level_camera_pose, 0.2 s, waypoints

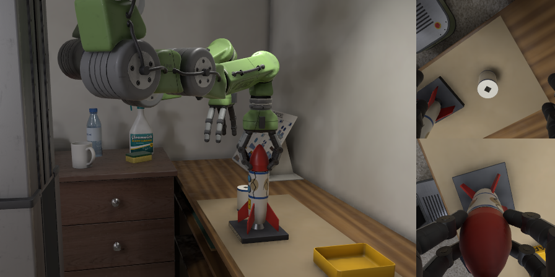R 139 262 1111, 0 100 0, 100 0 -2, 36, tips 19 -25 146, 18 26 146, -18 26 146, -18 -27 146. L 43 218 1323, 0 100 -1, 38 1 93, 126, tips 18 74 147, 18 -74 147, -18 -74 147, -18 74 147. Base. Camera 1248, 0 17 99, 100 0 0
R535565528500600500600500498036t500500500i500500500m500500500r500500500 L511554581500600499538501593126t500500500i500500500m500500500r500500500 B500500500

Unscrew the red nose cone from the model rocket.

R535565528500600500599500489037t500499500i500501500m500501500r500499500
